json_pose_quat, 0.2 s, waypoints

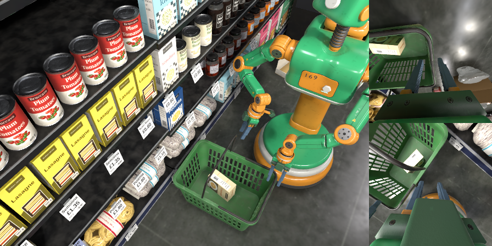R 230 -221 340, 20 -20 -96, -84 -54 -6, 36. L 347 0 273, 31 0 -95, -2 100 -1, 38. Camera 1073 68 1501, -50 -38 -78, -55 83 -4
{"right": {"position": [0.230, -0.221, 0.340], "rotation": [0.040, 0.867, -0.478, 0.136], "gripper": 0.036}, "left": {"position": [0.347, 0.000, 0.273], "rotation": [0.155, -0.010, 0.988, -0.002], "gripper": 0.038}}

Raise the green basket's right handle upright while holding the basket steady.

{"right": {"position": [0.232, -0.246, 0.321], "rotation": [0.035, 0.826, -0.546, 0.135], "gripper": 0.042}, "left": {"position": [0.347, 0.001, 0.273], "rotation": [0.156, -0.010, 0.988, -0.003], "gripper": 0.034}}
